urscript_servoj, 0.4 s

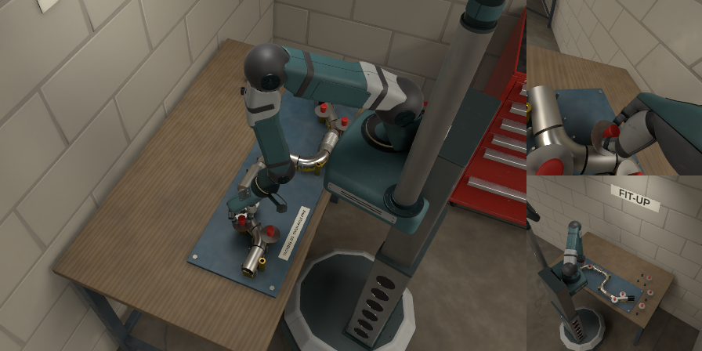R joints -42 60 133 -50 1, 335 271 941, 0 1 -100, 75 66 0, 7, tips 15 32 124, 15 62 125, 7 45 62. Torso joints 880. Base. Camera -145 854 2162, 34 -49 -80, -82 -57 0
servoj([-0.7365, 1.0431, 2.3180, -0.8692, 0.0136])
rq_move(237)
set_thumb([0.015, 0.032, 0.124])
set_index([0.015, 0.062, 0.125])
set_middle([0.007, 0.045, 0.062])
set_torso([0.880])
set_base([0.000, 0.000, 0.0000])

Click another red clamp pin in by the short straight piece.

servoj([-0.7355, 1.1049, 2.2741, -0.8884, 0.0129])
rq_move(255)
set_thumb([0.016, 0.048, 0.119])
set_index([0.017, 0.048, 0.121])
set_base([0.000, 0.000, 0.0001])
